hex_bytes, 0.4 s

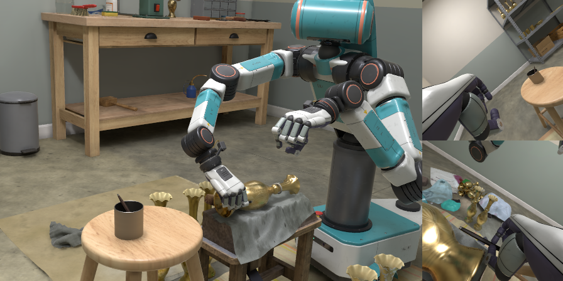R 95 553 1245, 14 98 14, 73 0 -69, 0, tips 18 38 104, 19 55 103, 7 33 70, -8 29 64, -17 31 56. L 184 318 1056, -37 88 -29, 70 47 54, 7, tips 17 -29 104, 18 -66 105, 7 -36 87, -8 -31 78, -18 -32 70. Camera 984, 1 27 96, 100 -5 0

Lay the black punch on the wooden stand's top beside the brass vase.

7CB7C89748018037EEFF1800800800800800800800800800800800800800800800800800800800800800EC8800800800800800800800800800800800800800800800
